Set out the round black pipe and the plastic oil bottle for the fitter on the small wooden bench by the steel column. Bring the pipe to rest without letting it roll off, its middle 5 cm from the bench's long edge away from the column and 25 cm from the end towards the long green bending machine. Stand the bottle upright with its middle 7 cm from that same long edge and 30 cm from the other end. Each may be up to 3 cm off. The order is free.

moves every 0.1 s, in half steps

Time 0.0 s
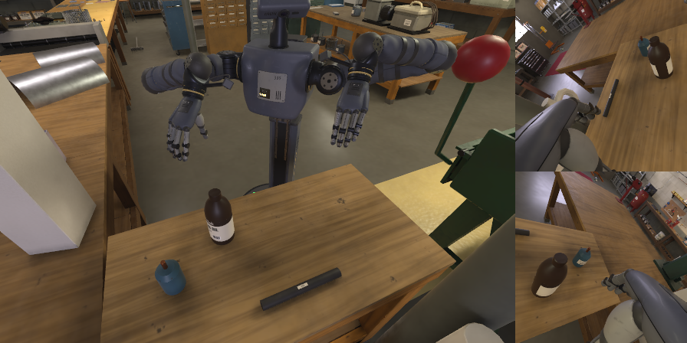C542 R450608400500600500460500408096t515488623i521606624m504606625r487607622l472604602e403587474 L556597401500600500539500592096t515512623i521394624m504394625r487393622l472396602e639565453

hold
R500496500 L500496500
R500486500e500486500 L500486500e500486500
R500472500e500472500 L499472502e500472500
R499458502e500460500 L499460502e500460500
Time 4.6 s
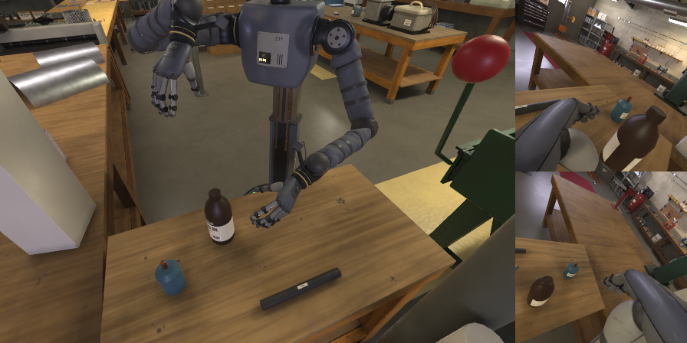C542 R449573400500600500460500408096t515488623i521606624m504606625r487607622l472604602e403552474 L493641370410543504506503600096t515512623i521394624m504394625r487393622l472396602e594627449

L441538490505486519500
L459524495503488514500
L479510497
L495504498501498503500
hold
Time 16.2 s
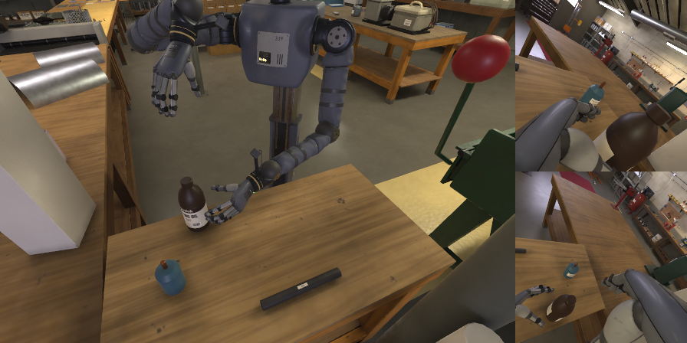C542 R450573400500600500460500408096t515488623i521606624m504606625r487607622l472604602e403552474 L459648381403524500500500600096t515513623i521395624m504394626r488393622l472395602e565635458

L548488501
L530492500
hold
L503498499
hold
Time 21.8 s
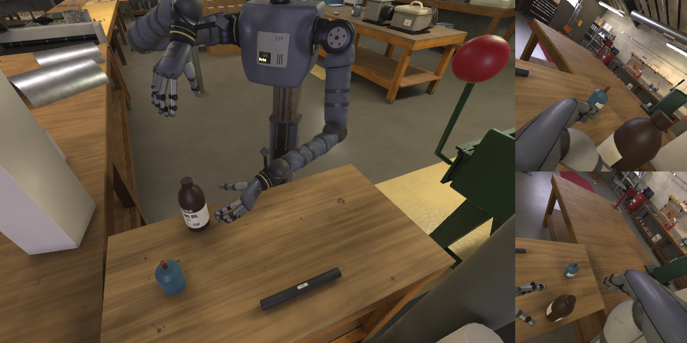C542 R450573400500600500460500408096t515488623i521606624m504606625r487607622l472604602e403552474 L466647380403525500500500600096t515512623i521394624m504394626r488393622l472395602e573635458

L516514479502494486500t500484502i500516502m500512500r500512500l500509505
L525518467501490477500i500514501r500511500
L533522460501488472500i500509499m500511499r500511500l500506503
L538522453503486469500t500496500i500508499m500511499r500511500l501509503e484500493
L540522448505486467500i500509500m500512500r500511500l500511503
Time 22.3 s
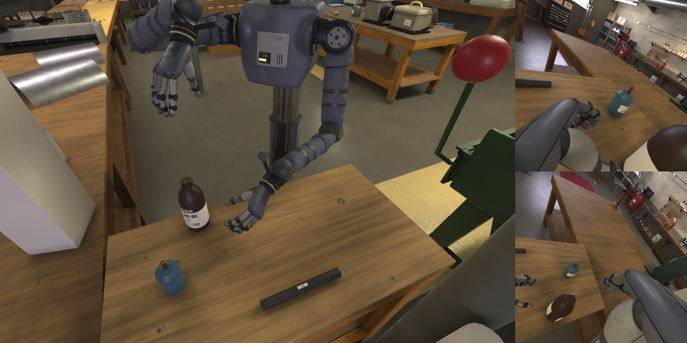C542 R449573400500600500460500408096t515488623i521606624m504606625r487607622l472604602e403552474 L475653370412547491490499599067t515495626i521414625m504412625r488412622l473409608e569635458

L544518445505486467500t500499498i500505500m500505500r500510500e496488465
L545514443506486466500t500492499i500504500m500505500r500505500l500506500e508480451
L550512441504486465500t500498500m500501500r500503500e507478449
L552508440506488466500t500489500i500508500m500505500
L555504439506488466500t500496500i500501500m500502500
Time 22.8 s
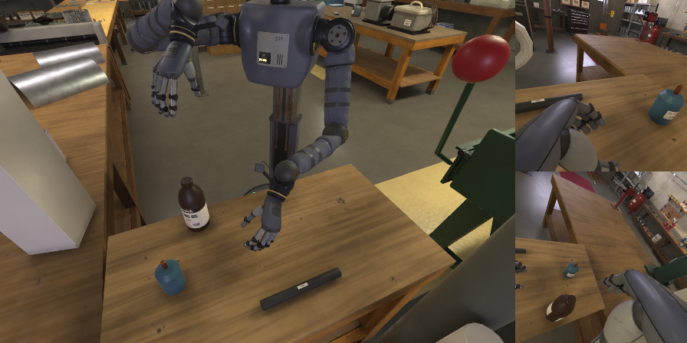C542 R450573400500600500460500408096t515488623i521606624m504606625r487607622l472604602e403552474 L489657353433572485477499597052t515488625i521423625m504419625r488419622l473417609e570630446

L558498438506488466500t500489499i500504500m500503500
L564496438508488466500t500501500i500496500m499500500
L567492437509488465500t500502500
L569490436509490465500m500499500
L573490438509492465500
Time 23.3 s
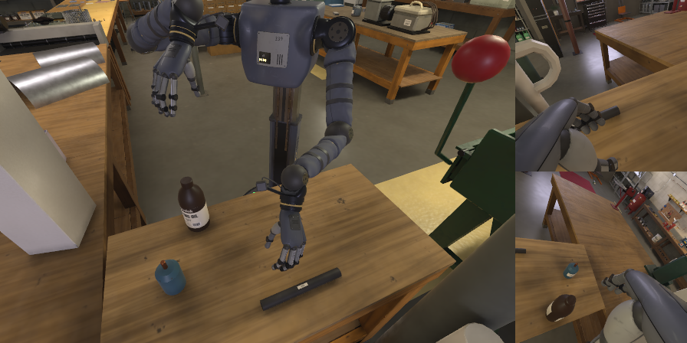C542 R450573400500600500460500408096t515488623i521606624m504606625r487607622l472604602e403552474 L508656336461591486467500594052t515486624i521420625m504420625r488419622l473417609e568622433

L574492441511492465500
L570496445511494465500
L562504453510496467500
L551516463509496469500
L530526476509498474500
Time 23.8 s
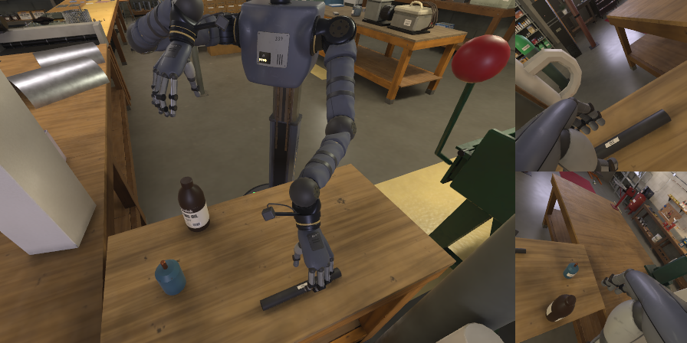C542 R450573400500600500460500408096t515488623i521606624m504606625r487607622l472604602e403552474 L526658324490599494463502593052t515487624i521420625m504420625r488419622l473417609e564610421

L514528489506500481500
L502518496502502490500
hold
hold
hold
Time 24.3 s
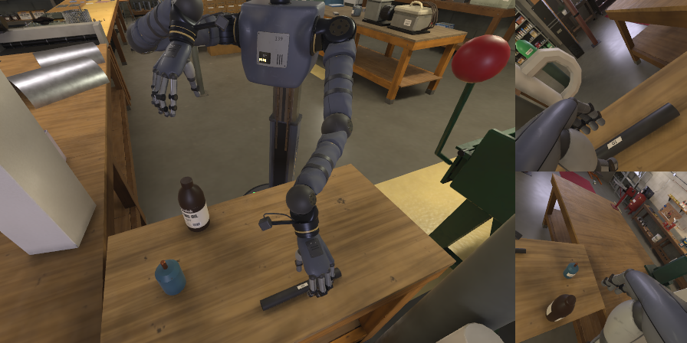C542 R450573400500600500460500408096t515488623i521606624m504606625r487607622l472604602e403552474 L527662323497600496464502593052t515487624i521420625m504420625r488419622l473417609e560606418

L499520497
L496540494
L495546496
L497540497
L498530499
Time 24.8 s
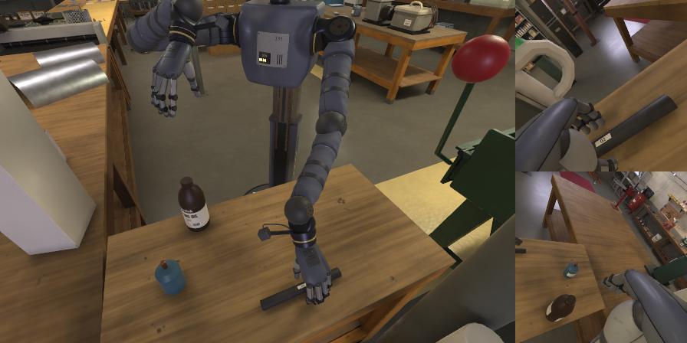C542 R449573400500600500460500408096t515488623i521606624m504606625r487607622l472604602e403552474 L526671322497600497464502593052t515487624i521420625m504420625r488419622l473417609e554604418

L500520500
L500508500500498500500
L500502500
hold
hold
Lt500495500i500505500m500505500r500505500l500506500
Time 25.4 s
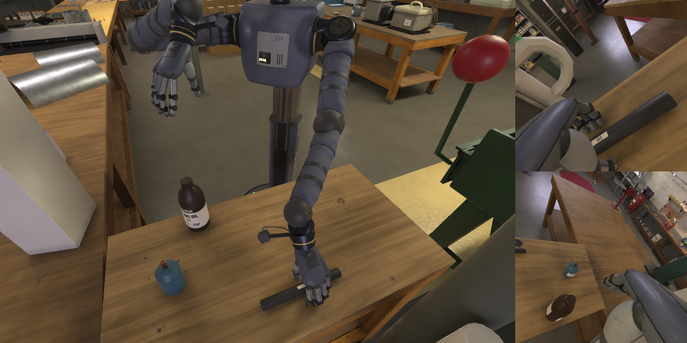C542 R449573400500600500460500408096t515488623i521606624m504606625r487607622l472604602e403552474 L526673322497600497463502593052t515487624i521420625m504420625r488419622l473417609e552602417

hold
Lt500495500i500505500m500505500r500505500l500506500
Lt500495500i500505500m500505500r500505500l500506500
Li500505500m500505500r500505500l500505500
Lt500496500i500505500m500505500r500506500l500505500
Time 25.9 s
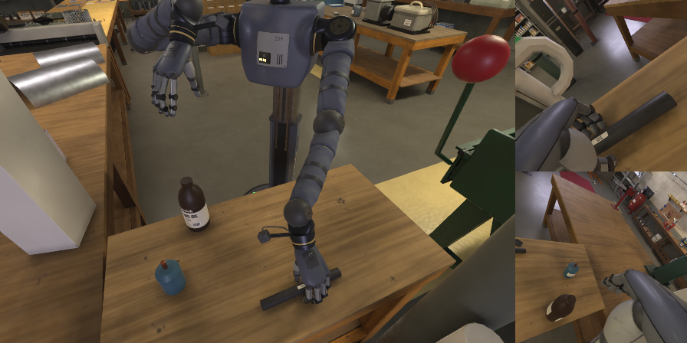C542 R449573400500600500460500408096t515488623i521606624m504606625r487607622l472604602e403552474 L526673322496600497463502593040t515482625i521428625m504428625r488427622l473427609e552602417

Lt500495500i500505500m500505500r500506500l500505500
Lt500495500i500505500m500505500r500506500l500505500
Lt500494500i500505500m500505500r500506500l500505500
Lt500494500i500505500m500505500r500506500l500505500
Lt500494500i500505500m500505500r500506500l500505500
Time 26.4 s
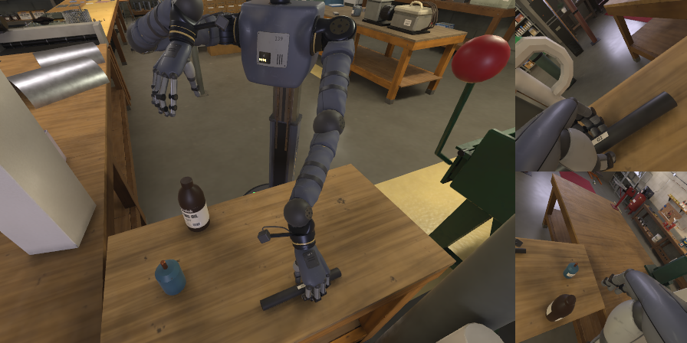C542 R449573400500600500460500408096t515488623i521606624m504606625r487607622l472604602e403552474 L526673322496600497463502593029t515478625i521434626m504434625r488435622l473433609e552602417

Lt500493500i500506500m500505500r500500499l500504500
Lt500498500i500506500m500505500l500504500
Lt500490498i500503499m500501499r500502499l500503500
Lt501482495i500507497m500503498r500501500
Lt502475492i500509496m500504497r500502500
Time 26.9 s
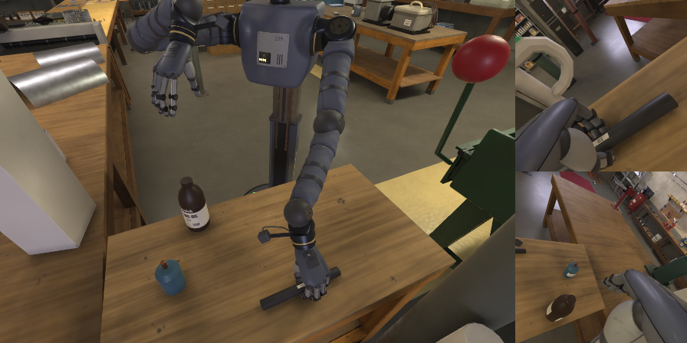C542 R449573400500600500460500408096t515488623i521606624m504606625r487607622l472604602e403552474 L526673322496600497463502593023t515475625i521438626m504438625r488438621l473440609e552602417

L500494500t501477493r500502499
L501476498t501477493i499512496m500507498r500503499l500502500
L499456497t501479494i499514496l500501500
L498448499
L499456502
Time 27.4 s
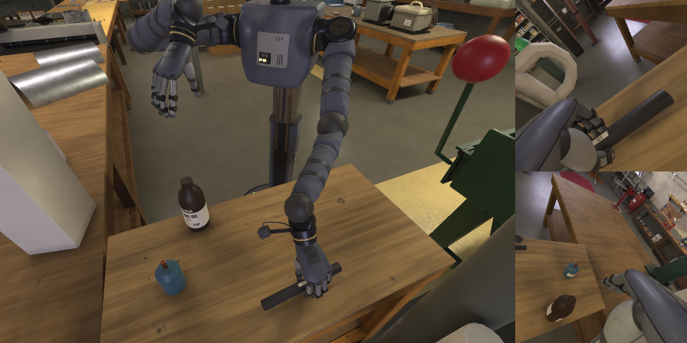C542 R450573400500600500460500408096t515488623i521606624m504606625r487607622l472604602e403552474 L526666322497600497463502593021t516473625i521437626m504438626r487438621l473441609e556605418

L499476502
hold
hold
hold
L499496522e524518510
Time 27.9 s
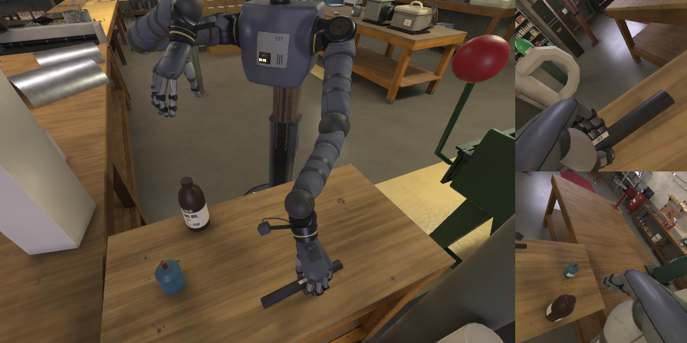C542 R449573400500600500460500408096t515488623i521606624m504606625r487607622l472604602e403552474 L526664322497600497463502593021t516474625i521437626m504438626r487438621l473441609e557605418

L499496548t499478493m501507497e543540526
L503498573e556556542
L505496587500502500500e561558551
L510496596e564552554
L514496598e563546556
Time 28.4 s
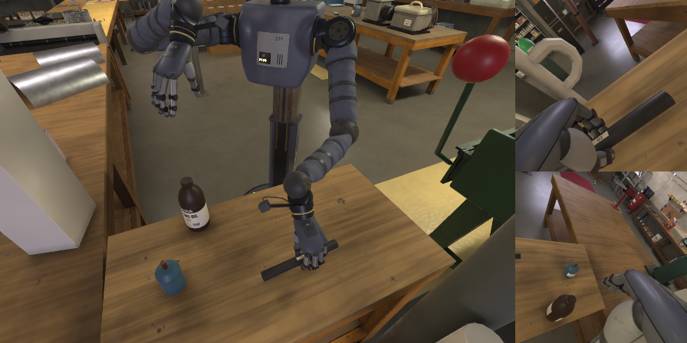C542 R450573400500600500460500408096t515488623i521606624m504606625r487607622l472604602e403552474 L527664341497600496464502593021t516474625i521437626m504438626r487438621l473441609e571618429

L516496599e558538556
L518496599e556532557
L520496598e554526556
L523498597502502501500e554522556
L523498597e552518556
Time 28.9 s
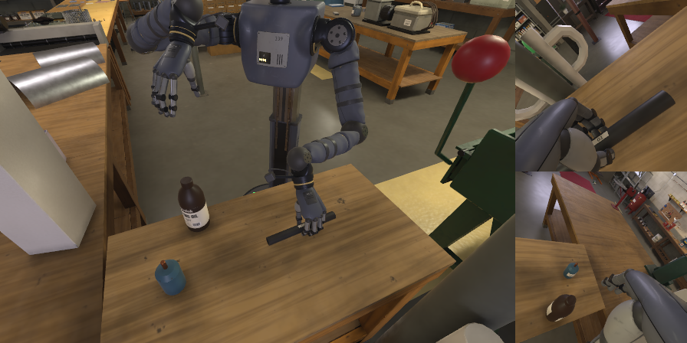C542 R450573400500600500460500408096t515488623i521606624m504606625r487607622l472604602e403552474 L531663365497600496464503593021t516474625i521437626m504438626r487438621l473441609e587627444

L523498597e549514557
L523500597e547510558
L523500597e547506558
L523502597e547502558
L523504597
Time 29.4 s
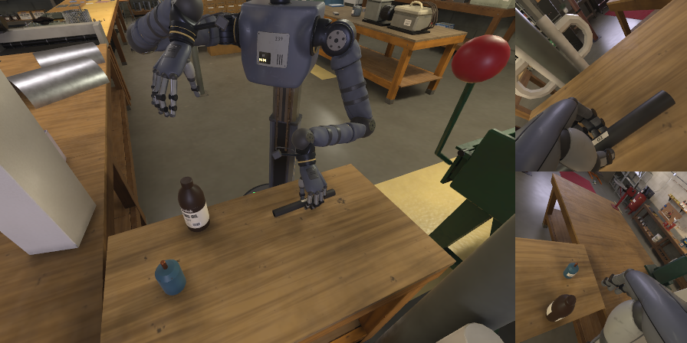C542 R449573400500600500460500408096t515488623i521606624m504606625r487607622l472604602e403552474 L538664394496600496464502593021t516474625i521438626m504438626r487438621l473441609e600629460

L523506597501502498500
L522510595
L521516588e541488555
L518520578
L513522556
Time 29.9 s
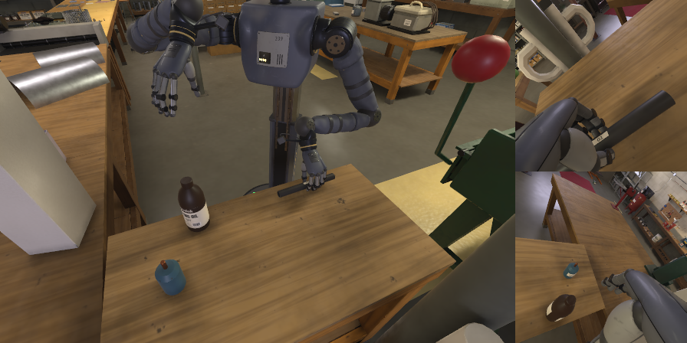C542 R450573400500600500460500408096t515488623i521606624m504606625r487607622l472604602e403552474 L543667416497600496465502594021t516474625i521438626m504438626r487438621l473441609e611627476

L508524536
L505520519
L503516508
hold
L499500502t499479494
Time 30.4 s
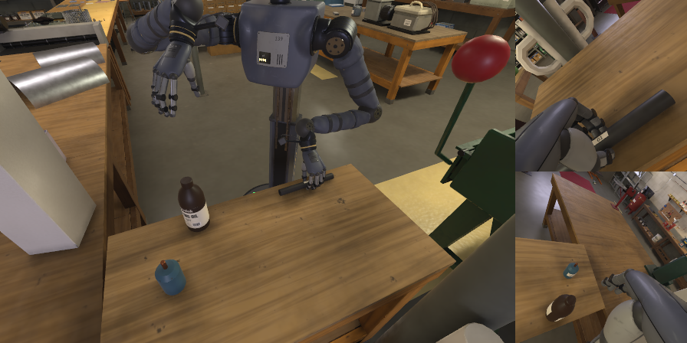C542 R450573400500600500460500408096t515488623i521606624m504606625r487607622l472604602e403552474 L545673423497600496465502594021t516474625i521438626m504438626r487438621l473441609e613626481

hold
hold
L500500500t499484496i499510497m500505498
Lt499494499i500503499m500502499r500501500
Lt500501500i500499500m500499500r500499500l500499500
Lt500502500i500498500m500498500r500498500l500497500
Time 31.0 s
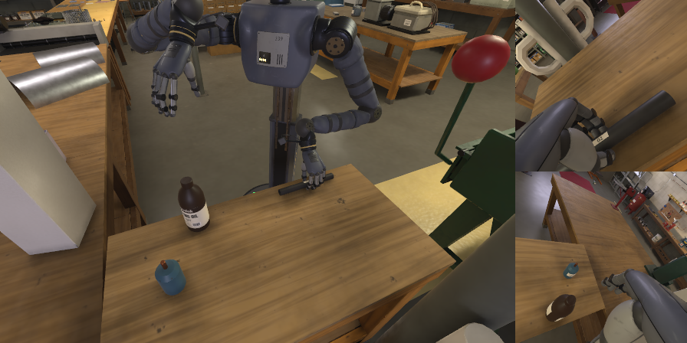C542 R450573400500600500460500408096t515488623i521606624m504606625r487607622l472604602e403552474 L545673423497600496465502594024t516476625i521436626m504437626r487437621l473440609e613626481

Lt500503500i500497500m500497500r500496500l500496500
Lt500504500i500496500m500496500r500495500l500495500
Lt500511499i500487499m500488499r500488500l500488501
Lt500516499i500485500m500485500r500488500l499485501
Lt499512499m500488500r500488500l500485500
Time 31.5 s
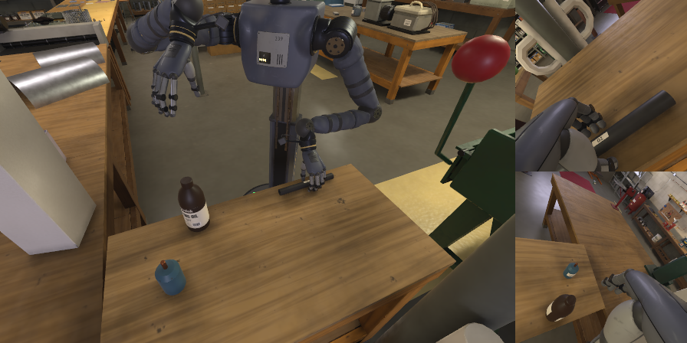C542 R450573400500600500460500408096t515488623i521606624m504606625r487607622l472604602e403552474 L545673423497600497465502594051t516489624i521422626m504423625r487424621l472425610e613626481

Lt499502500i500495500l500490499
Lt500497500
hold
L500498500t500498500
L500484500
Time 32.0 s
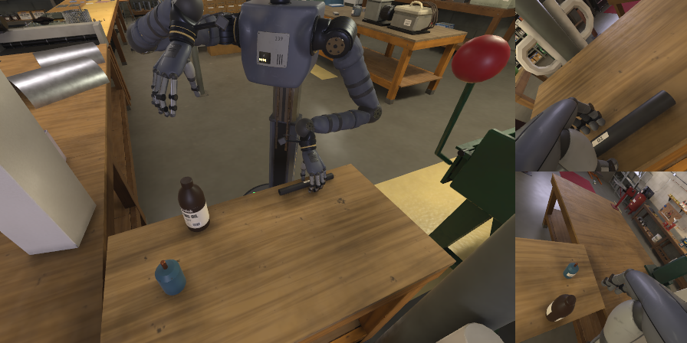C542 R450573400500600500460500408096t515488623i521606624m504606625r487607622l472604602e403552474 L545672423497600497465502594053t515487624i521420626m504420626r487419621l473417609e613626481

L500464500
L500444500e502498486
L500430500e500498480
L500424500e496502479
L500428500
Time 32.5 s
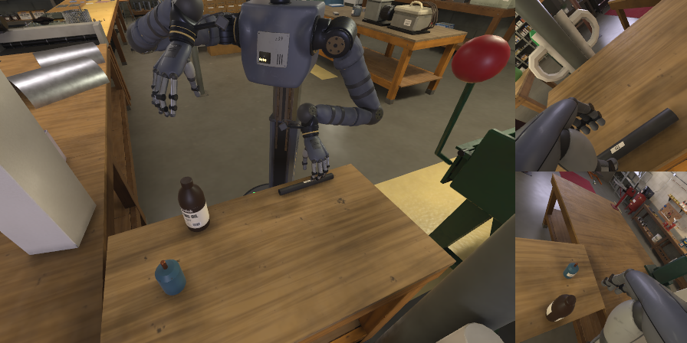C542 R450573400500600500460500408096t515488623i521606624m504606625r487607622l472604602e403552474 L545657423497600496465502594053t515487624i521420626m504420626r487419621l473417609e613626477

L498440499
L498456499
L500476500
L502492501
hold
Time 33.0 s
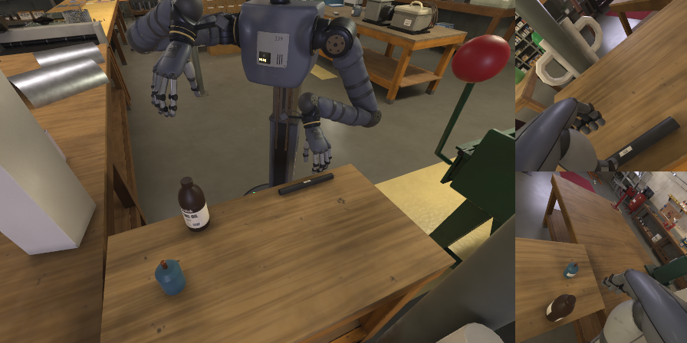C542 R449573400500600500460500408096t515488623i521606624m504606625r487607622l472604602e403552474 L545648423497600497465502594053t515487624i521420626m504420626r487419621l473417609e610627474

L500500500
hold
hold
hold
hold
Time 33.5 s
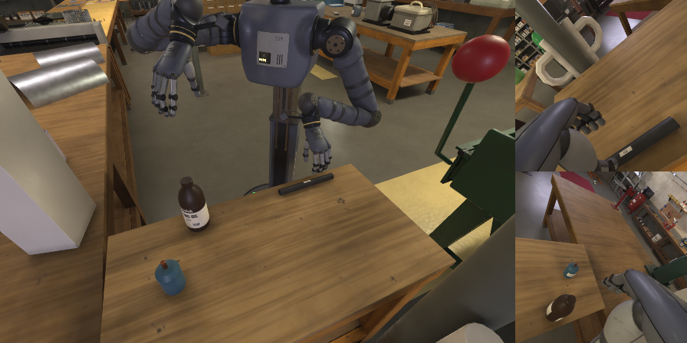C542 R449573400500600500460500408096t515488623i521606624m504606625r487607622l472604602e403552474 L545648423497600497465502594053t515487624i521420626m504420626r487419621l473417609e610627474

hold
hold
hold
hold
hold
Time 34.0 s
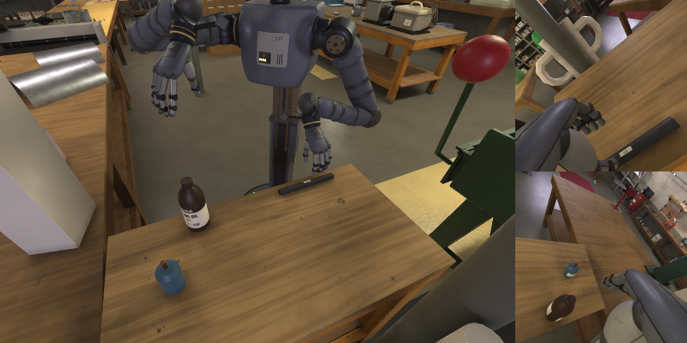C542 R449573400500600500460500408096t515488623i521606624m504606625r487607622l472604602e403552474 L545648423497600497465502594053t515487624i521420626m504420626r487419621l473417609e610627474

done
